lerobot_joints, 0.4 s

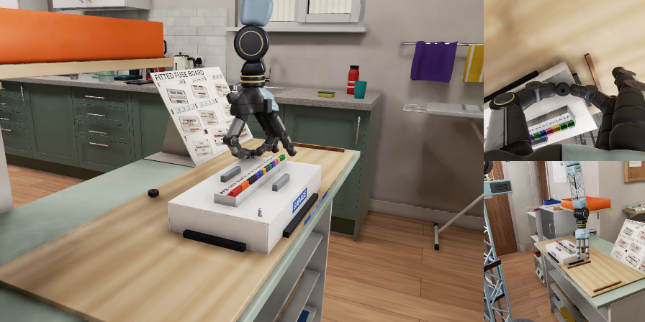R joints 44 75 3 98 -35 9 139, 484 -402 77, -4 -2 -100, -85 -52 5, 20, tips 0 -25 157, 30 95 176, 0 18 160, -30 104 173. Torso joints 961. Camera 584 564 352, -7 -96 -29, -100 7 2
{"j1.pos": 44.4, "j2.pos": 75.2, "j3.pos": 2.6, "j4.pos": 98.3, "j5.pos": -35.0, "j6.pos": 9.0, "j7.pos": 139.4, "grip.pos": 13, "thumb_x.pos": 0.0, "thumb_y.pos": -25.2, "thumb_z.pos": 157.1, "index_x.pos": 30.3, "index_y.pos": 95.2, "index_z.pos": 176.4, "middle_x.pos": 0.0, "middle_y.pos": 18.5, "middle_z.pos": 159.6, "ring_x.pos": -30.3, "ring_y.pos": 104.0, "ring_z.pos": 172.9, "t1.pos": 960.8}

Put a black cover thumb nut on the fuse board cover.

{"j1.pos": 44.7, "j2.pos": 72.5, "j3.pos": 2.9, "j4.pos": 100.4, "j5.pos": -34.3, "j6.pos": 9.7, "j7.pos": 138.7, "grip.pos": 20, "thumb_x.pos": 0.0, "thumb_y.pos": -30.8, "thumb_z.pos": 158.2, "index_x.pos": 30.3, "index_y.pos": 100.2, "index_z.pos": 173.4, "middle_x.pos": 0.0, "middle_y.pos": 25.4, "middle_z.pos": 159.8, "ring_x.pos": -30.3, "ring_y.pos": 107.5, "ring_z.pos": 170.8, "t1.pos": 960.7}
